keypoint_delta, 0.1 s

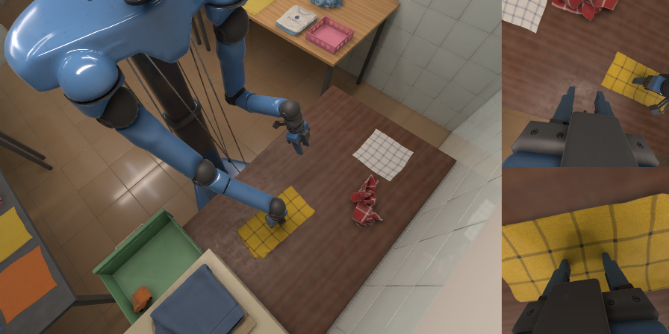R 19 1218 285, 0 100 0, -77 0 -64, 62. L 142 979 540, 28 94 -20, -58 0 -81, 40. Base. Camera 1232, -8 90 42, 100 8 0

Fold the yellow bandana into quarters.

R500501500500501500500501500 L500500500 B500500500
